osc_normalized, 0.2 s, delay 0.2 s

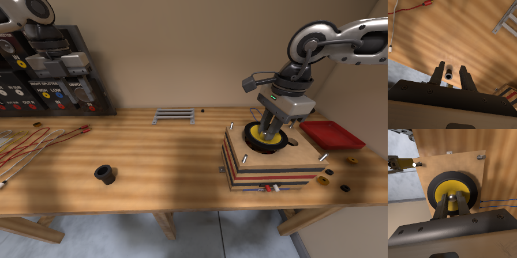R 396 -202 1065, 1 1 -100, 99 15 1, 22. L 502 350 1116, 0 0 -100, 29 -96 0, 37. Base. Head 0 40. Camera 125 0 1304, 76 0 -64, 0 -100 0

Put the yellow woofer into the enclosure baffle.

[0.002, -0.001, -0.035, 0.000, 0.000, 0.000, 1.00, 0.000, 0.000, 0.000, 0.000, 0.000, 0.000, 0.34, 0.000, 0.000, 0.000, 0.000, 0.000]
